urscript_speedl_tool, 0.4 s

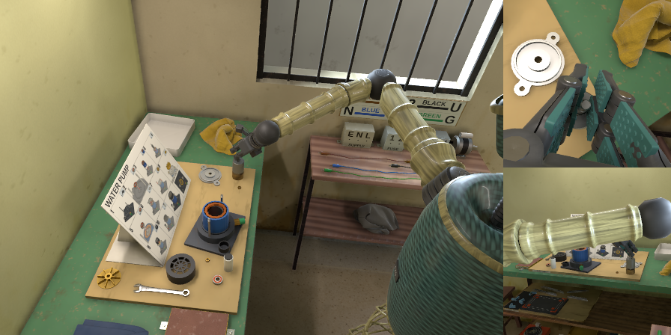R -10 928 1182, -44 76 47, 73 0 68, 11. Base. Camera 1065, 3 65 76, 100 -5 0

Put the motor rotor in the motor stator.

speedl(in_tool([0.030, -0.084, -0.107, 0.14, 0.03, -0.16]), a=5)
rq_move(240)
set_base([0.000, 0.000, 0.000])
